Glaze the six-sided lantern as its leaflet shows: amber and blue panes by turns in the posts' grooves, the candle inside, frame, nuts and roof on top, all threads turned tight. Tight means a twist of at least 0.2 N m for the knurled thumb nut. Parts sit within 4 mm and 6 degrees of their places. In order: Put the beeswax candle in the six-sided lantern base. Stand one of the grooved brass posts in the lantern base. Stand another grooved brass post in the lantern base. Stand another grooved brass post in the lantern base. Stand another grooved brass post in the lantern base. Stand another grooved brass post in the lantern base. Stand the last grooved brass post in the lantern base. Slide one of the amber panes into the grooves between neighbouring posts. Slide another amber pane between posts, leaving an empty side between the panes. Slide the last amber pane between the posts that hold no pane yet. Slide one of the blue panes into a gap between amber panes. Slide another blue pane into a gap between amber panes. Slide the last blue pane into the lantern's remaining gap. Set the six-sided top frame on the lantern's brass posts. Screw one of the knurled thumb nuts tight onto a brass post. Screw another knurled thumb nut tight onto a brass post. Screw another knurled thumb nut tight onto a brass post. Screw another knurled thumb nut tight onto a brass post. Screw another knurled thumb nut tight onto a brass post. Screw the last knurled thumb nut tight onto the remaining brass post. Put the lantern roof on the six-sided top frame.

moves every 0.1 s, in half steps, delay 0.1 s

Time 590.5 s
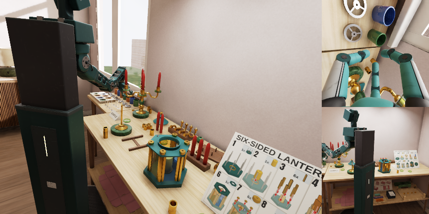C519 R442602621551577538568437537031t500476652i520512653m479512652e412563543

R505506505465444472500
R505508503465444472500
R504510501465444472500
R506510500463442473500
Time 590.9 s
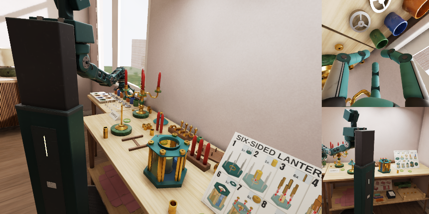C519 R444604622550577540531441575031t500476652i520512653m479512652e409556547

R506510498463444473500
R503510497463444473500
R503510495464444475500
R504512493464444475500
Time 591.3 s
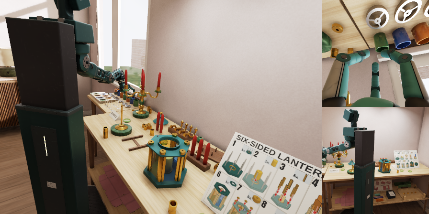C519 R445606621549578539485463592031t500476652i520512653m479512652e406553549

R504514493464444475500
R504514491462442476500
R503514489462442477500
R504514486462442477500
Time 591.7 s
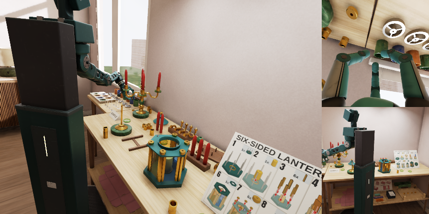C519 R446609619546581538443494582031t500476652i520512653m479512652e403560546

R504514486463442479500
R506516484462442482500
R507518479460444484500
R508520477457444489500
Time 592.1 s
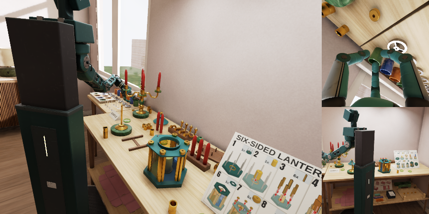C519 R447613616541585533415522549031t500476652i520512653m479512652e403571540

R511522474455444494500
R515524466454450505500
R518526462452460514500
R519522463455474519500
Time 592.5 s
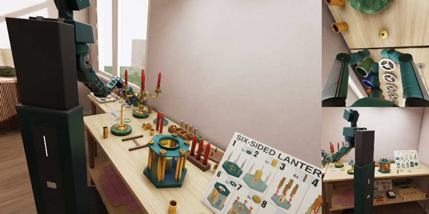C519 R449618608530594515404529506031t500476652i520512653m479512652e406575536

R520520467460486522500
R517516472466496520500
R514514477473502516500
R508506485484502511500
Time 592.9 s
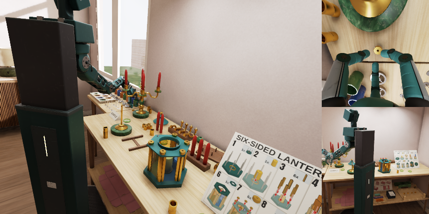C519 R453622602516598492401515495031t500476652i520512653m479512652e412567541

hold
hold
hold
R498516501
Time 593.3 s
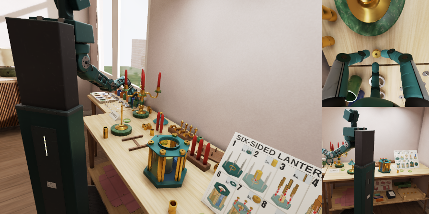C519 R453622601513599489401513495031t500476652i520512653m479512652e413565542

R496530499
R498530499
R500524500
R500514500
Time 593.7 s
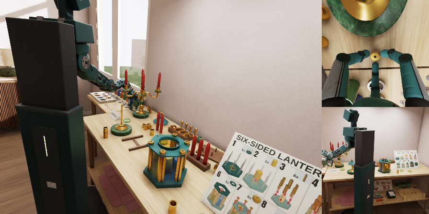C519 R453628601513599489401513495031t500476652i520512653m479512652e413565542

hold
hold
Rt500505500i495497500m504498500
Rt500510500m509495500
Rt500505500i495497500
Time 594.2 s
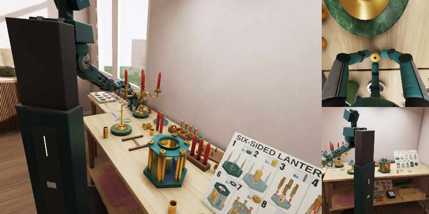C519 R452628601513599489401513495026t500479652i518511653m481511652e413565542

Rt500499500m499500500
Rt500505497i493496496m505497496
Rt500511495i487492493m511494493
Rt500512495i486492492m514492493
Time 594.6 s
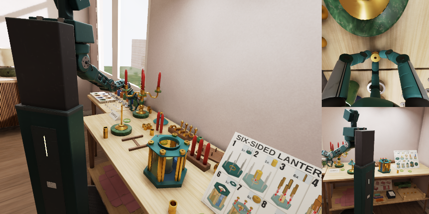C519 R452628601513599489401513495021t500481652i516509653m484509652e413565542

Rt500509496i489494494m511494495
R498492501
R498478501499496498500
R491466498498482501500
